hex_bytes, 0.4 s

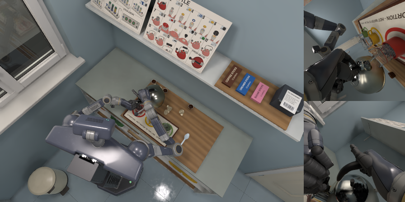R -6 1276 671, -3 72 69, -43 -64 64, 0, tips 67 95 79, 22 40 66, 5 40 59, -12 40 54, -29 45 58. L -34 1343 612, 84 20 50, -51 -2 86, 0, tips 15 -35 123, 16 -56 124, 6 -45 62, -10 -43 56, -22 -41 51. Base. Camera 2347, 5 91 42, 100 -5 0

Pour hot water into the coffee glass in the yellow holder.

800800800800800800FFF800800800800800800800800800800800800800800800800800800800800800FEB800800800800800800800800800800800800800800800800800800
